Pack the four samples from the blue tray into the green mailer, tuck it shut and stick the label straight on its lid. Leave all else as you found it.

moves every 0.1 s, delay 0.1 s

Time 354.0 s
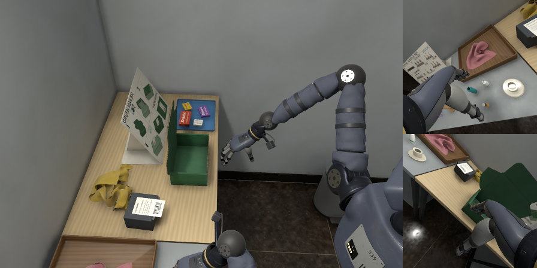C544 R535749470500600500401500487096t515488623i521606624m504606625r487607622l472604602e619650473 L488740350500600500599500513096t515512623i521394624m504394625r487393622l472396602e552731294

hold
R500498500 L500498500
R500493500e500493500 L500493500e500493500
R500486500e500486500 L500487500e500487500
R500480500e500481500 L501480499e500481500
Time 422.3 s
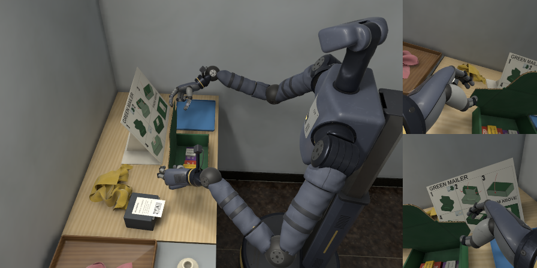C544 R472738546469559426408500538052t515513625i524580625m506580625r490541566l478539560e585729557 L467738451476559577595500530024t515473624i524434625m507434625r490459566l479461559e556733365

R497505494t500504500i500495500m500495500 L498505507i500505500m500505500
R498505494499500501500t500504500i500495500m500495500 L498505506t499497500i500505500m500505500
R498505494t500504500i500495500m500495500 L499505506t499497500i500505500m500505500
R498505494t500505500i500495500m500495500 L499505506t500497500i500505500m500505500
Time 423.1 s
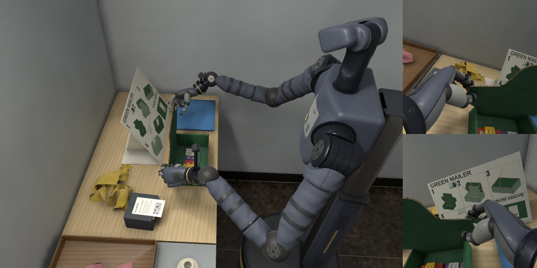C544 R469742541469558425408500538029t515523625i524567625m506567625r490541566l478539560e584731553 L465742456476559577595500530006t515467625i524446626m507446626r490459566l479461559e555736371

R500500500t500506500i500495500m500495500 L500500500t500497499
Rt500506500i500495500m500495500 Lt501493498i499503499m499504498r500500499l500500499
Rt500505500i500495500m500495500 Lt501491496i499504498m499506496r500500497l500500497
Rt500506500i500494500m500495500 Lt501491497
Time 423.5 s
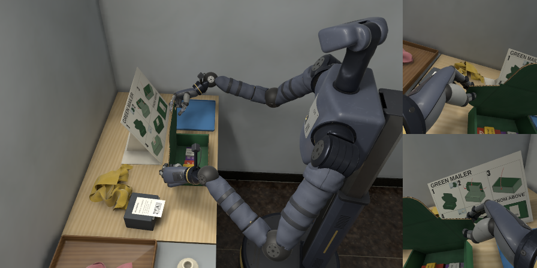C544 R469742540469558425408500538016t515530625i524561626m506561626r490541566l478539560e584731553 L465742456476559577595500530001t515464625i524450626m507447626r490459566l479461559e555736371

Rt500506500i500494500m500494500 Lt501490497i499504499m499507497r500500497l501500497
Rt500506500i500494500m500494500 Li499503499r500500497l501499498
Rt500506500i500494500m500494500 Ll501499498
Rt500503499i499498499m500498499 Lr500500497l500500498
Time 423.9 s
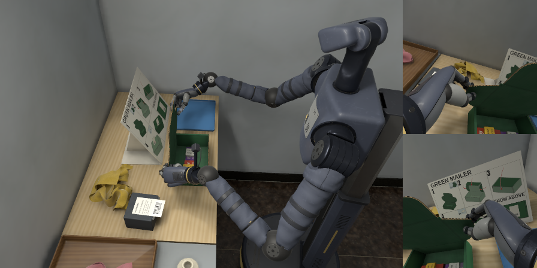C544 R469742541469558425408500538003t515537625i524554626m506555626r490541566l478539560e584731553 L465742456476559577595500530000t515464624i523451625m506448626r491459562l479461555e555736371

Rt500507497i499498498m500496497r500500499l501500499
Rt501510496i499497497m499495496r500500497l501500497 Lm500504498r499500497l500500498
Ri499498498
Rt501510497i499497499m499494498r500500497l501500497
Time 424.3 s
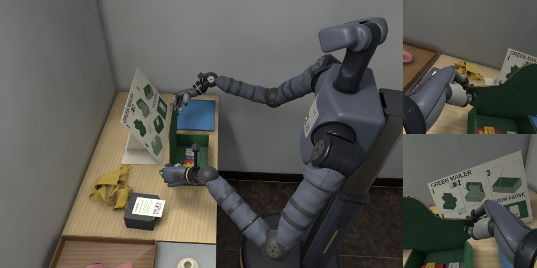C544 R469742540469558425408500538000t515538624i523551625m506554626r490541564l479539559e584731553 L465742456476559577595500530000t514465625i523452625m506449625r490460559l479461553e555736371

Rr500500497l501500498 Lr500499498l500499499
hold
Rm500493497r500500497l500500498
R501500500500501500500 L500500500
R503501500500504500500r500501497l500500498 L503500500500497500500i500501499r500498499l500499499
